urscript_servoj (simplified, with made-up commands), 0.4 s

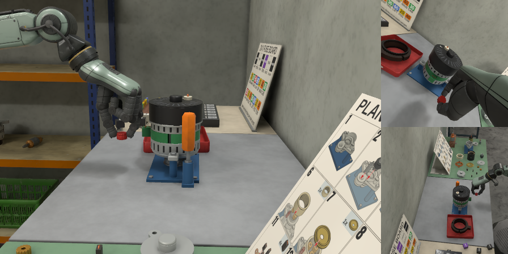R joints 25 -11 110 -2 -61 4, 471 -171 110, 1 0 -100, 88 -48 1, 9, tips 19 36 148, 21 75 150, 8 54 75, -13 51 67. Torso joints 817. Base. Camera 238 -950 323, 45 86 -25, 89 -46 2
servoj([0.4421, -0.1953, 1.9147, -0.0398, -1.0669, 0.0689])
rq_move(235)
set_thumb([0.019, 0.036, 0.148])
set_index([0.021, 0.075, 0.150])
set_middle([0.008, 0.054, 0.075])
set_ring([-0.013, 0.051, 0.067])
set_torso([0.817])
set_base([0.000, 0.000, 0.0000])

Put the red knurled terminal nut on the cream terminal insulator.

servoj([0.4191, -0.1145, 2.1100, -0.0488, -1.3485, 0.0774])
rq_move(255)
set_thumb([0.020, 0.043, 0.146])
set_index([0.022, 0.068, 0.149])
set_middle([0.008, 0.053, 0.076])
set_ring([-0.013, 0.051, 0.068])
set_base([0.000, 0.000, 0.0002])
